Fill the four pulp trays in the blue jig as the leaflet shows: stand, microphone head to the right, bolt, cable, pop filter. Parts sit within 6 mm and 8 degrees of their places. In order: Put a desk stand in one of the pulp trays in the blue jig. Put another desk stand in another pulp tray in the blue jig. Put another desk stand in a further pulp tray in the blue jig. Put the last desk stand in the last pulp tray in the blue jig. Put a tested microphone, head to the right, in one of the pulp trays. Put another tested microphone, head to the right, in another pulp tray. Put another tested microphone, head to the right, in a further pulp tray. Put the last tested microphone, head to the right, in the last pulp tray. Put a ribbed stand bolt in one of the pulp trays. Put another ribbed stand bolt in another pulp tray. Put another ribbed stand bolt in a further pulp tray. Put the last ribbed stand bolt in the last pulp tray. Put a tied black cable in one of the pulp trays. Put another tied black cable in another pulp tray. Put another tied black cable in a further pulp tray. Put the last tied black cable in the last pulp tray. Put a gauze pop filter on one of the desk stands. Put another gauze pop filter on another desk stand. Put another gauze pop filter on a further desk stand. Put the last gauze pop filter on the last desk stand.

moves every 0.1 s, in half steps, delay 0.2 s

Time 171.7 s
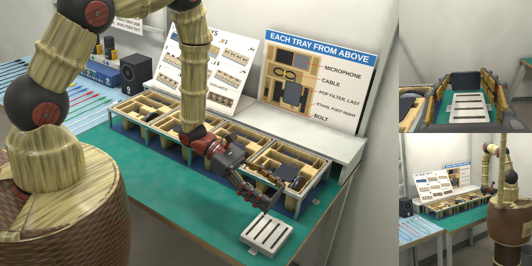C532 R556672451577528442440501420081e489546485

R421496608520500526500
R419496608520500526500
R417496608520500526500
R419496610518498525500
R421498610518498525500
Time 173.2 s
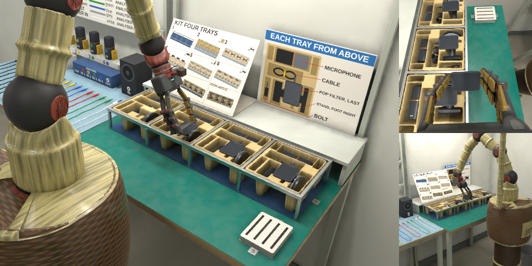C532 R494668535538589473441500419081e446519500

R419494608518500527500
R419494608518498527500
R419494608520498528500
R422500604520498526500
R429506596518500523500
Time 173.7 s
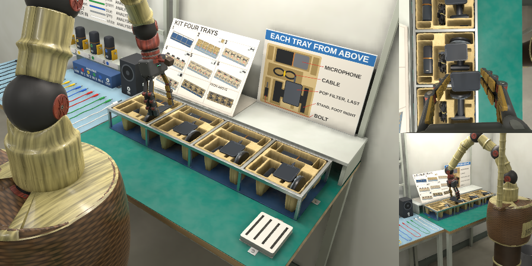C532 R473668563518597487441500419081e440521506

R451522563513500516500
R475534530509500510500
R493528507
hold
hold
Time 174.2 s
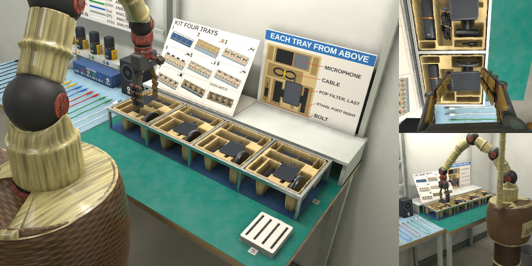C532 R459672582503600498442500419081e439526512

hold
hold
hold
hold
R503496496
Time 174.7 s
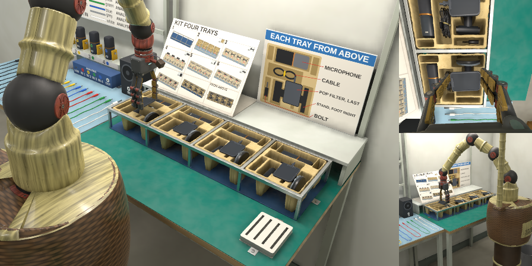C532 R459674583502600499442500419081e439527513

hold
hold
hold
R502516498
R504534499
R504542499
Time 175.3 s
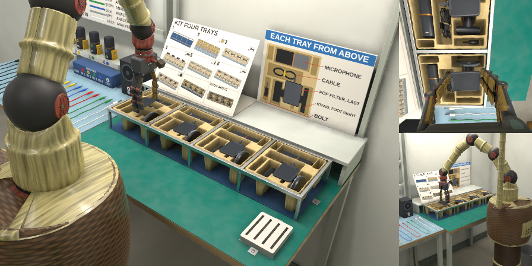C532 R459674583502600499442500419081e439527513

R502534500500498500513
R500518498
R499504496502500500500
hold
hold
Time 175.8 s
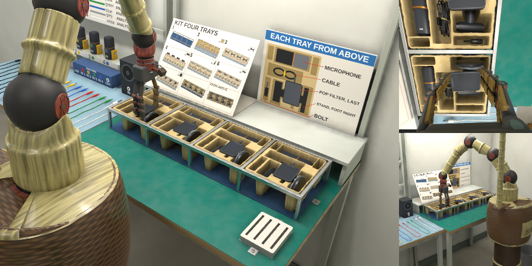C532 R460682583502600498443500418081e441533517

hold
R500492498
R500474498
R503448496
R510416491500508500500
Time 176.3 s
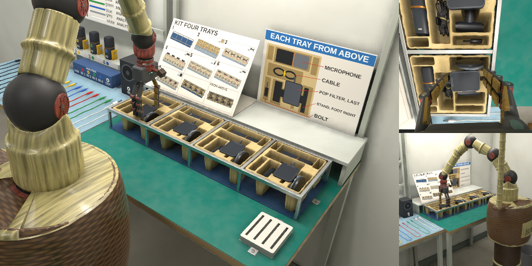C532 R459682583502600499442500418094e440533517

R519394483500518500516
R540396468500538502500
R560412457500556502500
R573430449500566502500
R575440450500568502500
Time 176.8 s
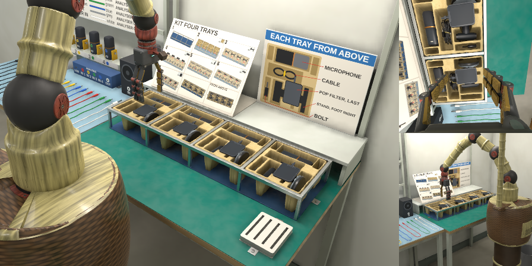C532 R463663580502600500432501427094e440521506

R573444449500570500500
R572446447498570500500
R572444447500568500500
R574444447500568500500
R574444447500568500500
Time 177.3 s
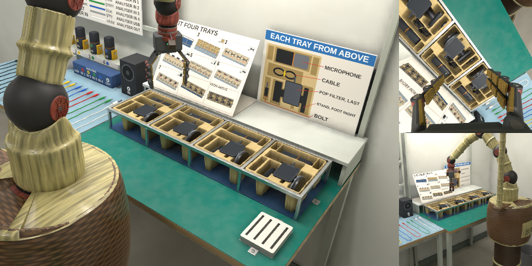C532 R480649569500600500404500472110e446512493

R572446447500568500500
R571446449500566500500
R567448452498562500500
R553458462498550500500
R537472474498536498500
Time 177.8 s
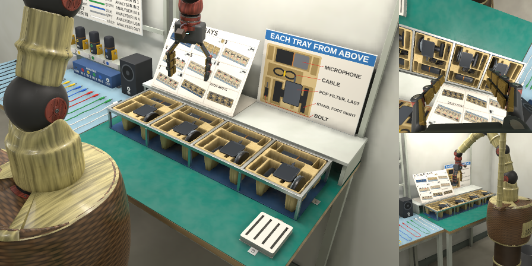C532 R500634556500600501407499538110e451506482

R519484485500518498500
hold
hold
hold
hold
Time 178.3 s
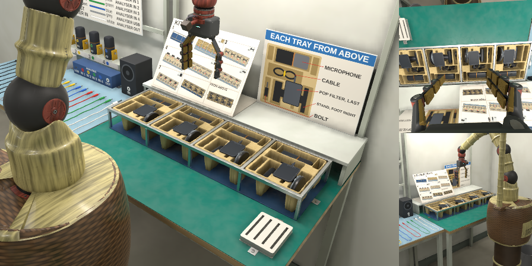C532 R508628550500600500421500562110e453505478

hold
hold
hold
hold
hold
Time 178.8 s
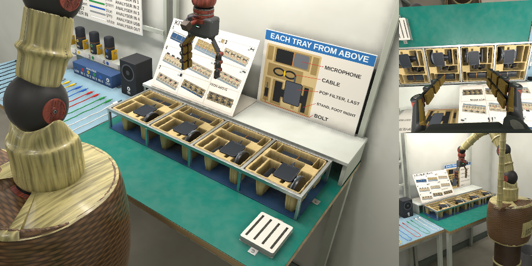C532 R508628550500600500421500561110e453505478

hold
hold
hold
hold
hold
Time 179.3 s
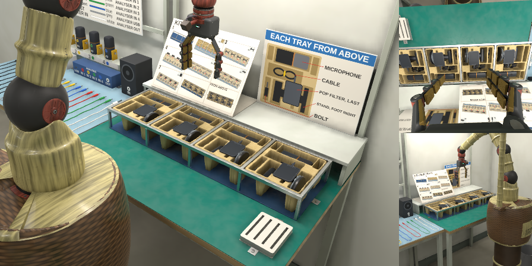C532 R508628550500600500421500561110e453505478

done
